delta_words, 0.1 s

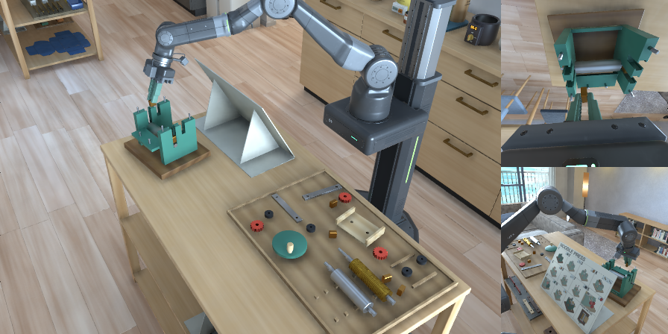R -334 863 1446, -30 91 -29, 68 0 -73, 11. Base. Camera 1073, 0 63 78, 100 0 0

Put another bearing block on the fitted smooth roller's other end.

R left 22 down 7 away 22 tipnear 1 cw 2 tipleft 1 close 11 B500500500
